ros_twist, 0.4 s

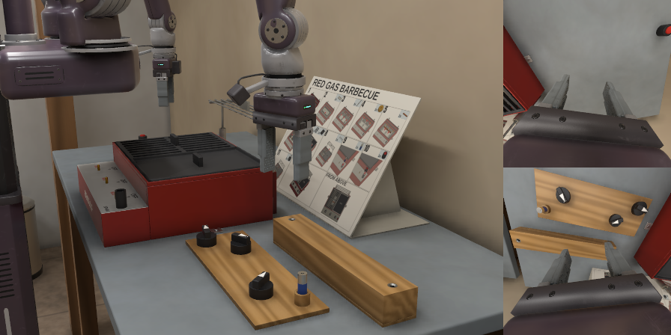R 308 -415 181, 1 1 -100, -37 93 0, 64. L 329 399 179, -1 -1 -100, 46 89 -1, 64. Base. Camera -99 -1240 439, 38 89 -27, 92 -39 -2

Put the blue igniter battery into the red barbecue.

right_twist: {linear: {x: -0.056, y: -0.233, z: -0.075}, angular: {x: 0.01, y: 0.00, z: -0.67}}
right_gripper: {position: 0.064}
left_twist: {linear: {x: 0.000, y: -0.001, z: 0.000}, angular: {x: 0.00, y: 0.00, z: 0.00}}
left_gripper: {position: 0.064}
cmd_vel: {linear: {x: 0.000, y: 0.000}, angular: {z: 0.000}}
